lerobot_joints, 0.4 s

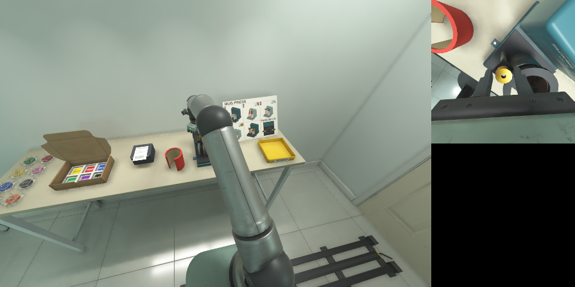R joints -16 46 -11 69 9 66 137, 674 106 177, 0 0 -100, 73 -68 0, 38. Torso joints 586. Base. Head -11 43. Camera 14 134 743, 72 -14 -68, -20 -98 0
{"j1.pos": -15.7, "j2.pos": 46.3, "j3.pos": -11.3, "j4.pos": 68.5, "j5.pos": 9.2, "j6.pos": 65.9, "j7.pos": 137.0, "grip.pos": 35, "t1.pos": 586.2, "forward.pos": 0.0, "left.pos": 0.0, "turn_left.pos": 0.0, "pan.pos": -11.4, "tilt.pos": 43.0}

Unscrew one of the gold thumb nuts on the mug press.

{"j1.pos": -20.2, "j2.pos": 47.2, "j3.pos": -19.6, "j4.pos": 68.6, "j5.pos": 15.8, "j6.pos": 66.6, "j7.pos": 170.1, "grip.pos": 35, "t1.pos": 586.2, "forward.pos": 0.0, "left.pos": -0.1, "turn_left.pos": 0.0, "pan.pos": -11.4, "tilt.pos": 43.0}
